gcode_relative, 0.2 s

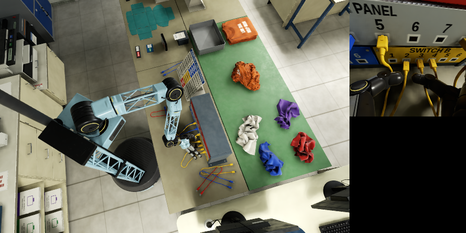R 373 -536 42, 45 -66 -60, -80 -60 7, 17, tips 0 -22 158, 30 124 157, 0 18 160, -30 124 158. Camera -26 -639 1659, 30 22 -93, 48 -88 -5

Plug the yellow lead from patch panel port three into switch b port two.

G91 G1 X0.0 Y0.0 Z0.0 A0.0 B0.0 C0.0 S8.7
M100 (thumb) 0.0 1.8 -0.4
M100 (middle) 0.0 -2.0 0.1
